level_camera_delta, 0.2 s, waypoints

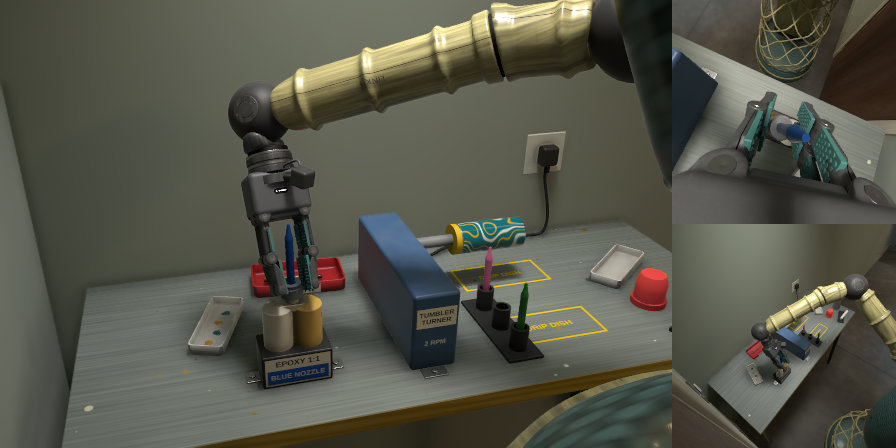R -61 453 781, 19 86 -47, -93 0 -38, 31. Camera 613, 0 43 90, 100 1 0

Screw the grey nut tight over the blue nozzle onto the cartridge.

R494500500500602500469
